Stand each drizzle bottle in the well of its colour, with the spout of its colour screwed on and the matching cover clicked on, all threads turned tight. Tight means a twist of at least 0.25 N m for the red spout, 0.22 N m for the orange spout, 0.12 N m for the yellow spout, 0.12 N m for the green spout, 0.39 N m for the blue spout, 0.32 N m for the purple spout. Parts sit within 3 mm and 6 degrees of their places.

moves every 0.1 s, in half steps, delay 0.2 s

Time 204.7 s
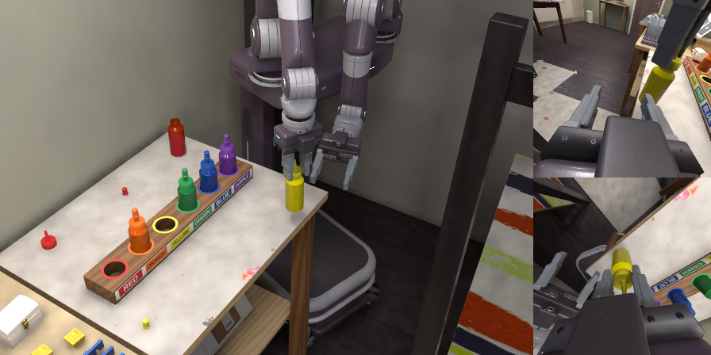C538 R524714524500600500417500444032e516601565 L542728533470526408405500531068e562643591

R520496498500400500500
R518496497500400500500
R520494496500400500500
R520494498500402500500
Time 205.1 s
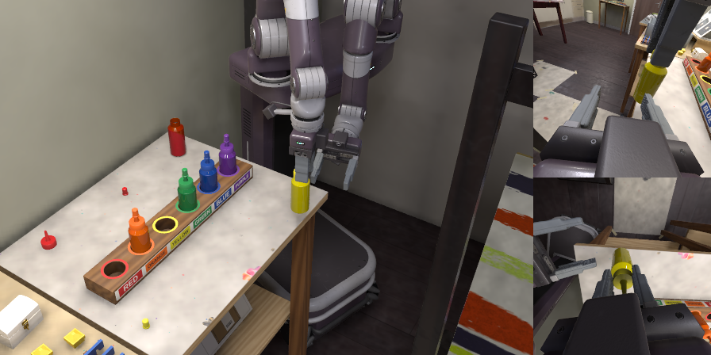C538 R529713523500600499490499401032e518601565 L542728533470526408405500531068e562643591

R521494500499400502500
R521494500499400502500
R520496501500402500500
R519496503500402500500
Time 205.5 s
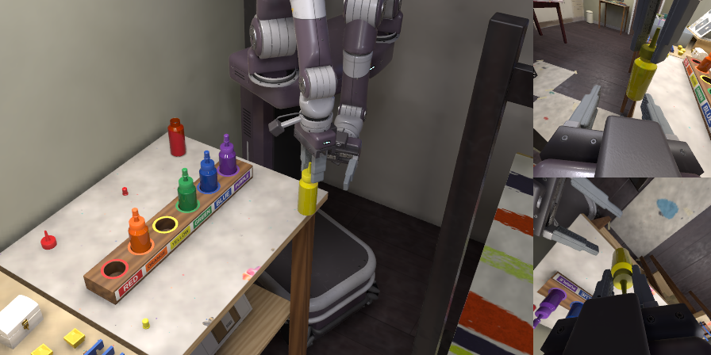C538 R533713522500600499554499416032e520601565 L542728533470526408405500531068e562643591

R520496507500400500500
R521496515500404500500
R524496531500418500500
R525496545500438500500
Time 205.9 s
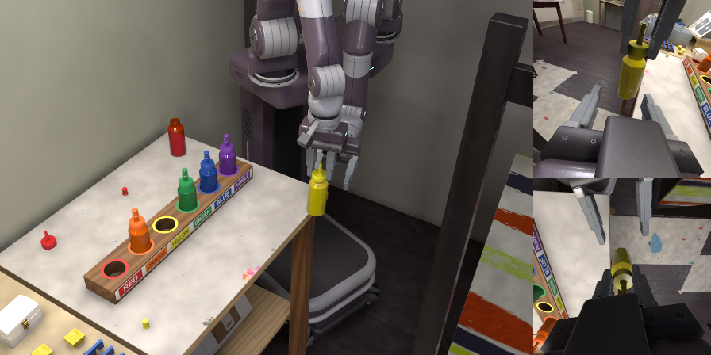C538 R538712524500600499599500485032e523601566 L542728533470526408405500531068e562643591

R523496556500460500500
R519496558500478500500
R514498546501488498500
R508498531501494498500
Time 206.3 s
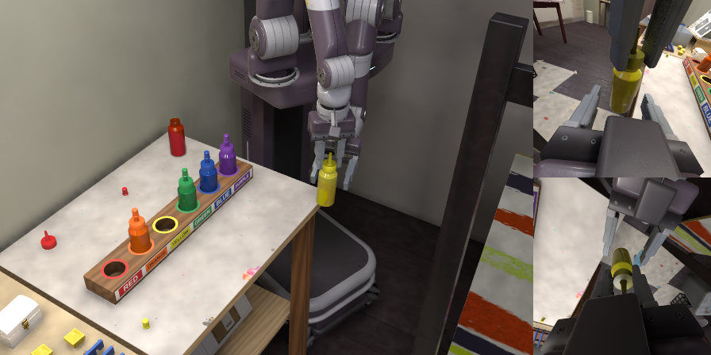C538 R542712533500600498598500517032e524599570 L542728533469526408405500531068e562643591

R504498514
hold
R502498501500500500500
hold
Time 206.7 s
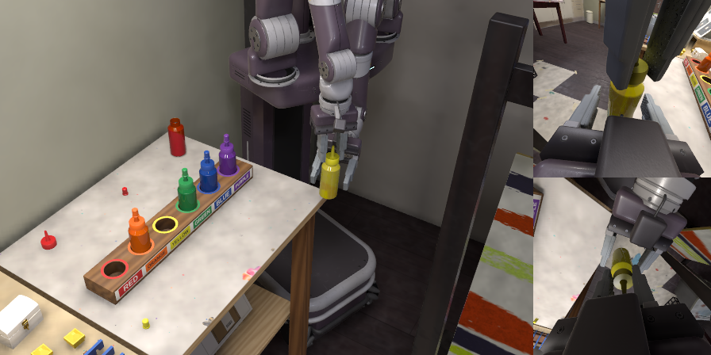C538 R543712538501600499598500522032e524598574 L542728533469526408405500531068e562643591

R500498503
hold
R502498504
R503500503 L500498503500500500469
R503500503500498500500
hold
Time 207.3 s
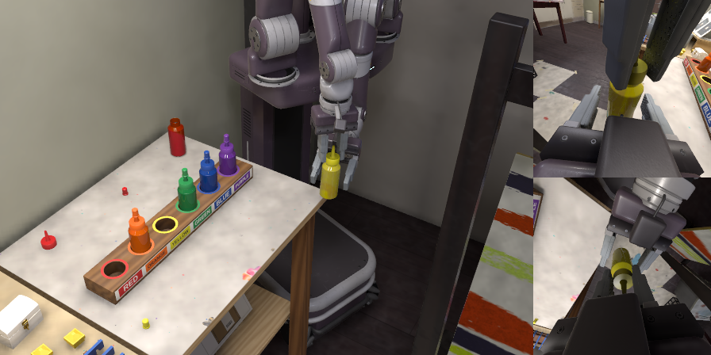C538 R544712538501600499598500522032e524598574 L542728533469526408405500531065e562643591

hold
R500498503500508500500
R503498503500546500500 L500498503500500500493
R507498501500586500500 L500498503498500499504
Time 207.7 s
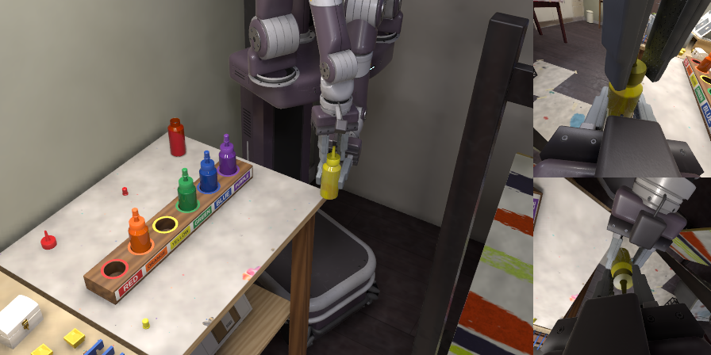C538 R544712538501600499598500522032e524598574 L542728533470526408405499531042e562643591

R508498499500602500500
R507498498500608500500
R505498497501606498500 L500498503
R505498497501606498500
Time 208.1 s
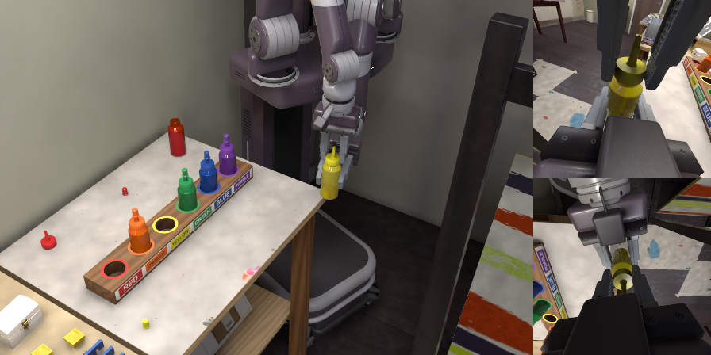C538 R545712538500600499591499459032e525598574 L542728533470526408405499531042e562643591

R504498495500608500500
R501498496500606500500
R501498496501606498500
R498498496501608498500
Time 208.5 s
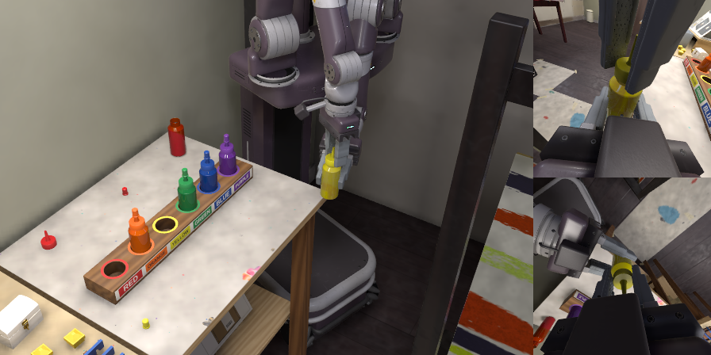C538 R546712536500600499522499403032e526599573 L542728533470526408405499531042e562643591

R498498496500606500500
R497498497500606500500 L500498503499500502500
R496498499500608497500
R494498498500606497500
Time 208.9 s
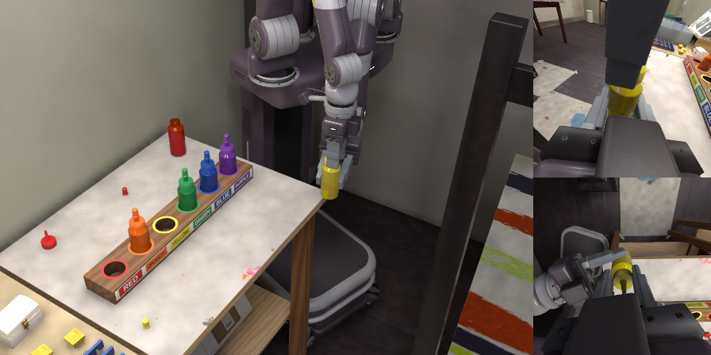C538 R546712535499600499453499412032e526599572 L542728533470526408405500532042e562643591

R494498500500606497500
R493498502500606497500
R493498505500608497500
R493498505500608497500
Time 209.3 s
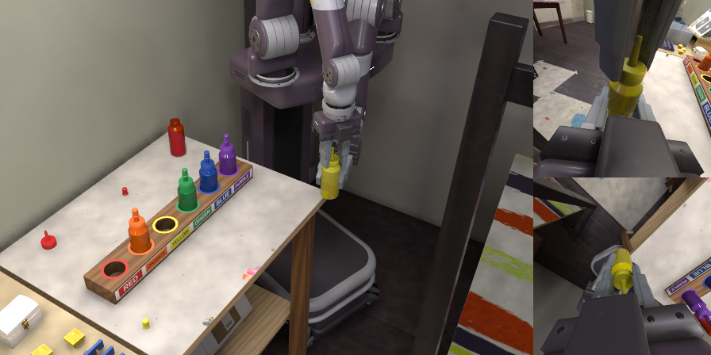C538 R544712534499600499403499474032e525600571 L542728533470526408405501532042e562643591

R494498508500606497500
R495498509497600497500
R498498509497576497500
R499498507500550497500
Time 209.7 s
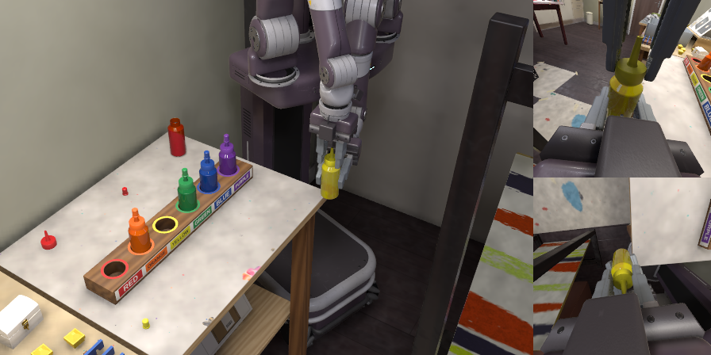C538 R543713534499600500415500553032e525599571 L542728533470525408405501532042e562644591

R500498506500538497500
R500498506498536499500
R500498506497534497500
R500498506497540497500
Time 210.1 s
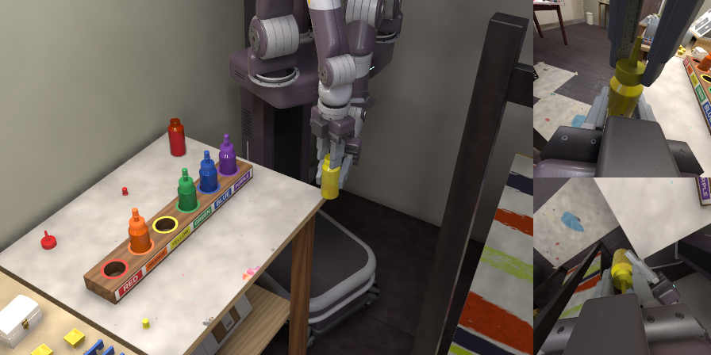C538 R542713535499600500446499584032e524599572 L542727533470525408405501532042e562644591

R501498508497566497500
R502498510497592497500
R502498510497604497500
R502498510497606497500
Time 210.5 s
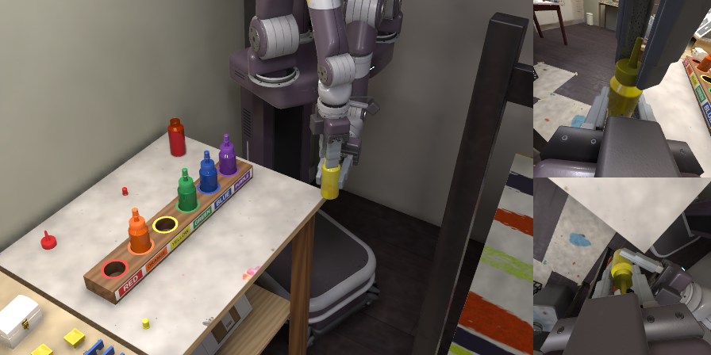C538 R542713536499600500483500598032e524599572 L542727533470525408405501532042e562644591

R505498510497608497500
R506498508498600499500
R505498504498562499500
hold
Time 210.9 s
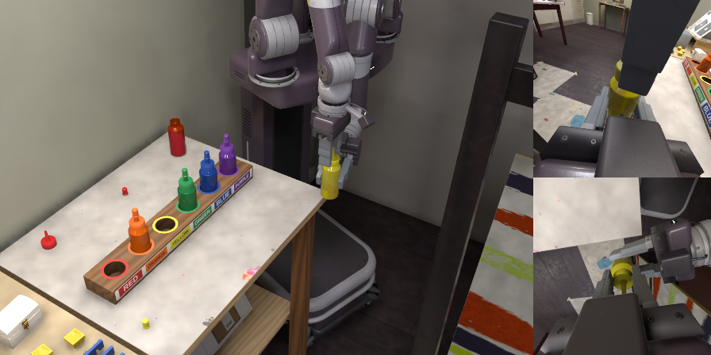C538 R542713537500600500559500581032e524599573 L542727533469525408405500531042e562644591

hold
R500498503
R500498503498500499512
hold
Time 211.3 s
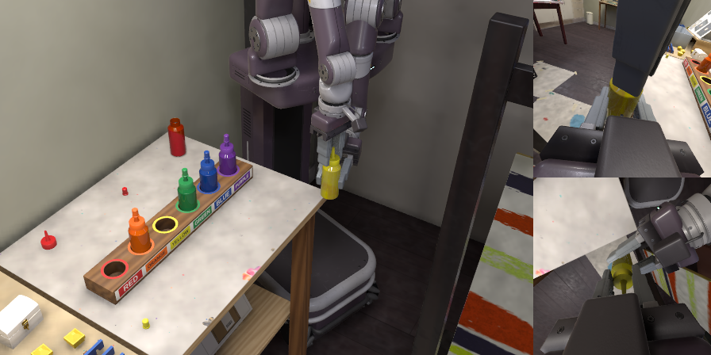C538 R543713537500600500572500569032e524599573 L542727533469525408405500531042e562644591

hold
hold
R500498503499492502500
R500498500499456502500
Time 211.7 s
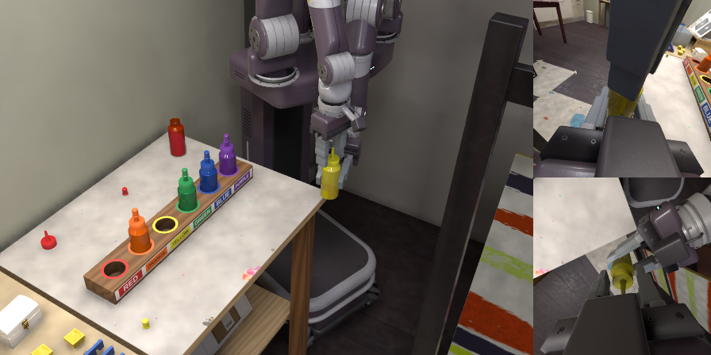C538 R543713537501600499573500569044e524599573 L542728533469526408405500532042e562643591

R497498497500416500500
R495498496500398500500
R498498496499394502500
R501498496500396503500
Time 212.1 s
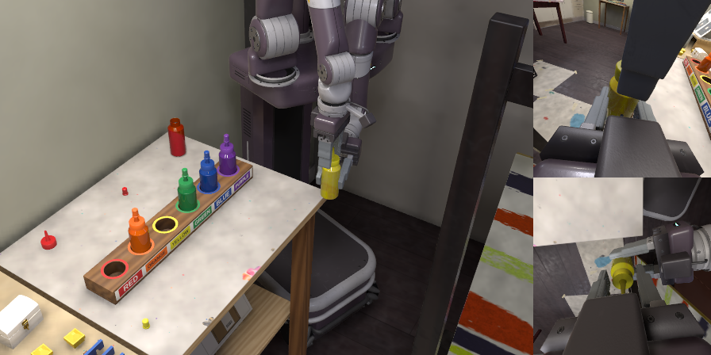C538 R542713537501600499537500593044e524599573 L542728533469526408405500532042e562643591

R502498494502396501500
R502498494500396500500
R504498495499394502500
R504498498499394502500
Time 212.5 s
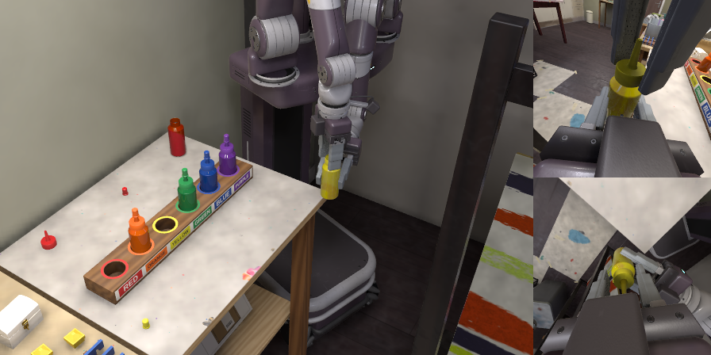C538 R543713535500600499449501586044e524599572 L542728533469526408405500532042e562643591

R506498500502394501500
R507498501502396501500
R507498501500396500500
R509498502499396502500
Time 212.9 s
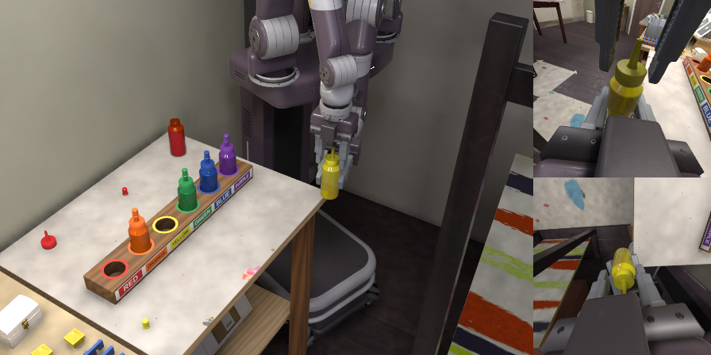C538 R544713534500600499403500522044e525599571 L542728533469526408405500532042e562643591

R507498504499402502460
R505498504500440500460
R502498501500480500468
R502498501
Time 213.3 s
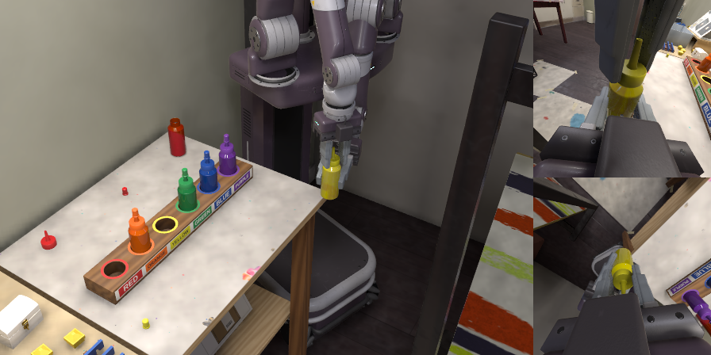C538 R545713534500600499408500460032e526600571 L542728533470526408405500531042e562643591

R502498501500504500500
R499498502500526500500
R499498502498550499500
R497498503498560499500
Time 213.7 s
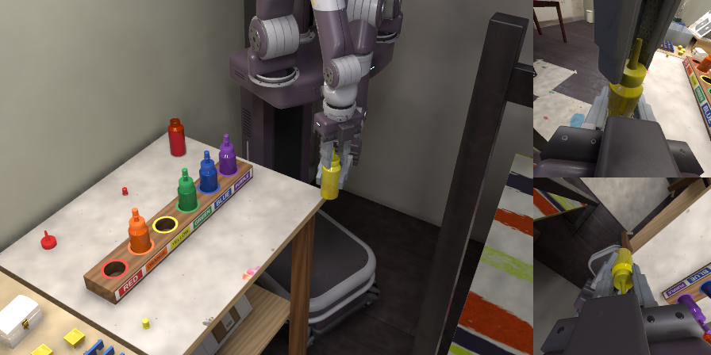C538 R545713534500600499408500460032e526600571 L542728533469526408405499531042e562643591

R497498503500564500500
R496498505501566498500
R496498505500566497500
R496498505500552500500
